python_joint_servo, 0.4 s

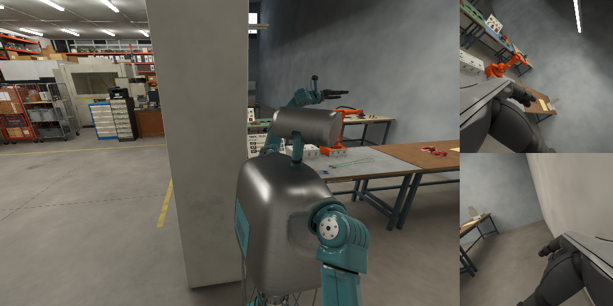R joints -25 36 68 94 102 -79 7, 283 -555 248, 41 74 -53, 87 -49 0, 72, tips 15 -12 123, 15 105 124, 6 43 74. L joints 122 59 -52 120 53 -98 152, 442 299 767, 90 -43 6, -44 -88 18, 96, tips 15 12 123, 21 -106 124, 4 -106 125. Torso joints 369. Base. Camera -308 -562 850, 18 91 -36, 98 -21 -2
right.servo_j([-0.443, 0.629, 1.186, 1.639, 1.789, -1.385, 0.116])
right.gripper.move(0.072)
right.move_thumb(0.015, -0.012, 0.123)
right.move_index(0.015, 0.105, 0.124)
right.move_middle(0.006, 0.043, 0.074)
left.servo_j([2.138, 1.034, -0.903, 2.091, 0.921, -1.710, 2.648])
left.gripper.move(0.096)
left.move_thumb(0.015, 0.012, 0.123)
left.move_index(0.021, -0.106, 0.124)
left.move_middle(0.004, -0.106, 0.125)
torso.move(0.369)
base.move(0.000, 0.000, 0.000)

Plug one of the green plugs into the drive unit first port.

right.servo_j([-0.446, 0.626, 1.189, 1.647, 1.788, -1.385, 0.120])
right.move_index(0.015, 0.106, 0.124)
right.move_middle(0.007, 0.044, 0.075)
left.servo_j([2.137, 1.039, -0.901, 2.093, 0.924, -1.709, 2.646])
base.move(0.078, -0.055, 0.212)
